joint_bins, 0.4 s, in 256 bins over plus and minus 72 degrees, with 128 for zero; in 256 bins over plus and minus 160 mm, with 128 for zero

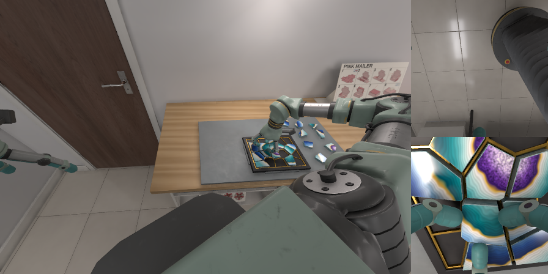R joints 44 88 -68 106 -120 79 63, 328 -529 33, 0 0 -100, -39 92 0, 40, tips 0 -27 133, 25 15 133, -24 14 133. L joints 106 49 -81 120 -116 129 -62, 395 220 316, 0 0 -100, 0 -100 0, 142, tips 0 82 147, 71 -41 147, -71 -41 147. Torso joints 428. Base. Head -31 48. Camera 92 -42 611, 57 -34 -75, -51 -86 0

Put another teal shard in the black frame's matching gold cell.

128 128 128 128 128 128 128 69 128 122 131 135 133 132 122 132 131 128 128 128 128 128 128 128 255 128 128 128 128 128 128 128 128 128 128 128 128 128 128 128
